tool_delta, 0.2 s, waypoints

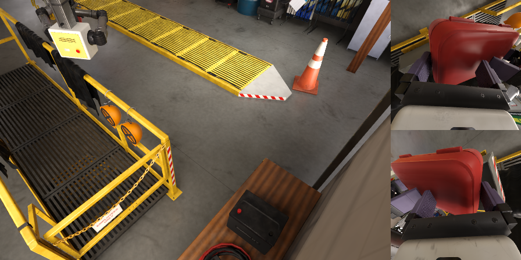R -1290 1144 2503, -18 88 44, 35 47 -81, 94. L -1344 1142 2627, 19 88 -44, 35 -48 -81, 94. Base. Camera 1363, 0 76 65, 100 1 0

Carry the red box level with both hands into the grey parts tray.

R502495501503499500500 L502504503497501500499 B501502539
